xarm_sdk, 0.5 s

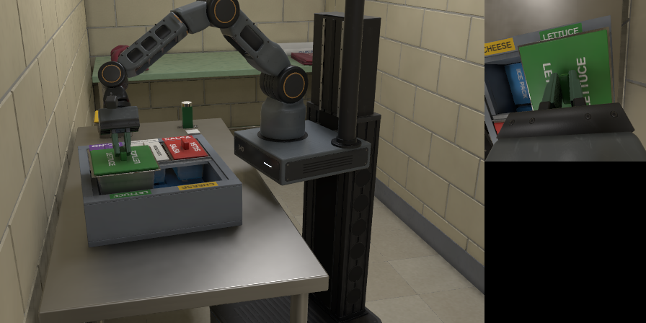R 598 125 199, 9 52 -85, 99 -16 0, 16. Base. Camera 918 1411 639, -42 -84 -34, -89 45 -1
arm.set_servo_cartesian([597.8, 125.2, 198.6, 179.7, -31.7, 80.8])
arm.set_gripper_position(143)
base.move(0.0, 0.0, 0.0)

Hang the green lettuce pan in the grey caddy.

arm.set_servo_cartesian([596.9, 123.7, 159.8, 179.9, -30.1, 80.7])
arm.set_gripper_position(0)
